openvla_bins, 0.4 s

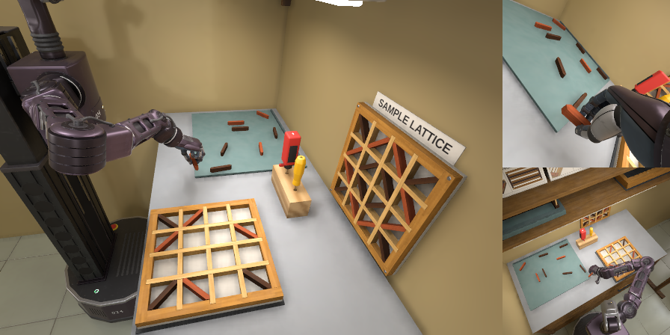R -198 -24 875, -1 77 64, 89 -29 36, 8, tips 12 29 105, 20 50 105, 5 49 106, -9 35 49, -18 35 44. Base. Camera 614, 5 -79 -61

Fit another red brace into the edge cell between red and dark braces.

124 170 71 137 112 107 0 128 128 128 128 128 128 128 128 128 128 128 128 128 128 128 128 128 128
